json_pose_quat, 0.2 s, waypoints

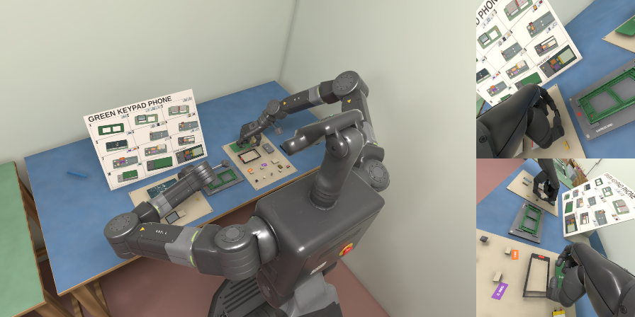R 516 -179 46, 0 0 -100, 35 93 0, 13, tips 17 28 106, 18 67 108, 6 44 74, -10 40 66, -22 39 60. L 459 117 25, 1 -2 -100, -100 -4 0, 5, tips 18 -32 107, 18 -60 109, 6 -45 66, -10 -42 59, -22 -40 54. Base. Camera -212 437 1015, 53 -41 -74, -54 -84 9
{"right": {"position": [0.516, -0.179, 0.046], "rotation": [0.002, 0.180, 0.984, -0.001], "gripper": 0.013, "thumb": [0.017, 0.028, 0.106], "index": [0.018, 0.067, 0.108], "middle": [0.006, 0.044, 0.074], "ring": [-0.010, 0.040, 0.066], "little": [-0.022, 0.039, 0.060]}, "left": {"position": [0.459, 0.117, 0.025], "rotation": [0.005, 0.720, -0.694, 0.009], "gripper": 0.005, "thumb": [0.018, -0.032, 0.107], "index": [0.018, -0.060, 0.109], "middle": [0.006, -0.045, 0.066], "ring": [-0.010, -0.042, 0.059], "little": [-0.022, -0.040, 0.054]}, "base": [0.000, 0.000, 0.000]}

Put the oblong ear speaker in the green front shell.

{"right": {"position": [0.517, -0.180, 0.046], "gripper": 0.012, "thumb": [0.017, 0.027, 0.106], "middle": [0.006, 0.044, 0.075], "little": [-0.021, 0.039, 0.060]}, "left": {"position": [0.450, 0.074, 0.022], "rotation": [0.002, 0.717, -0.697, 0.011], "gripper": 0.000, "thumb": [0.018, -0.035, 0.106], "index": [0.019, -0.057, 0.107], "ring": [-0.011, -0.042, 0.059], "little": [-0.021, -0.040, 0.055]}}
